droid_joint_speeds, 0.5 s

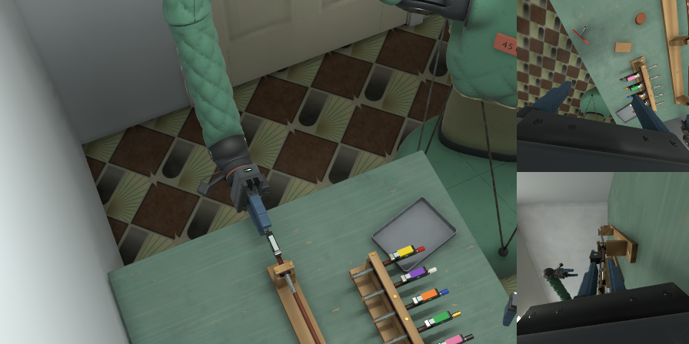R joints -32 129 -24 125 -90 -68 78, 620 -460 78, 79 62 0, 13 -16 -98, 19. L joints 111 32 -92 94 108 -97 62, 789 77 316, 0 0 -100, 0 -100 0, 110. Torso joints 554. Camera 1332 -171 1693, -45 -18 -87, -27 96 -6

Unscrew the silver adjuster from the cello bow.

[0.01, -0.01, 0.00, 0.00, -0.01, 0.03, 1.49, 0.94, 0.00, 0.00, 0.00, 0.00, 0.00, 0.00, 0.00, 0.00, 0.002]
